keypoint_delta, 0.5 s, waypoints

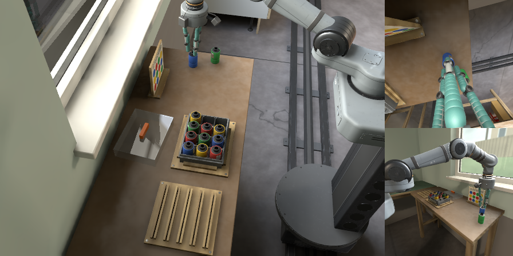R 17 960 1201, -1 100 0, -33 -1 94, 28. Base. Camera 1046, 1 77 63, 100 -1 0

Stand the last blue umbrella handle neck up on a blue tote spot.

R500509499494499517506499481 B500500500
